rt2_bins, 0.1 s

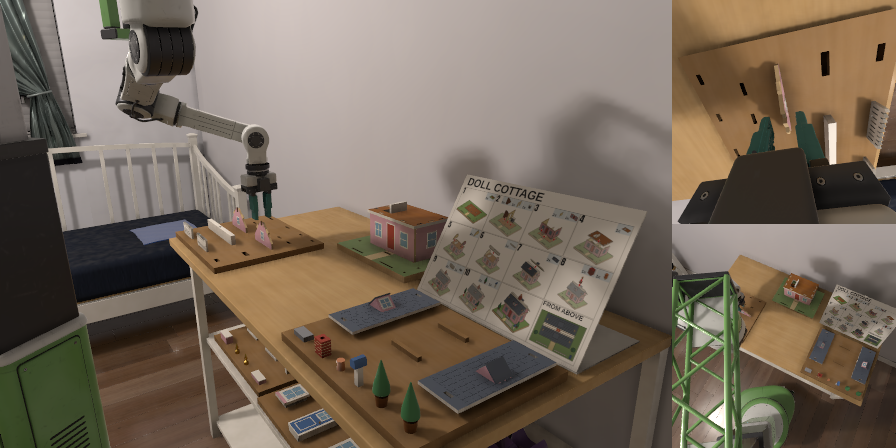R 689 41 912, 0 0 -100, -84 54 0, 30. Base. Camera -511 -815 1314, 85 43 -29, 44 -90 -3

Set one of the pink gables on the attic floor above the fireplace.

0 128 128 121 128 128 129 200 128 128 128
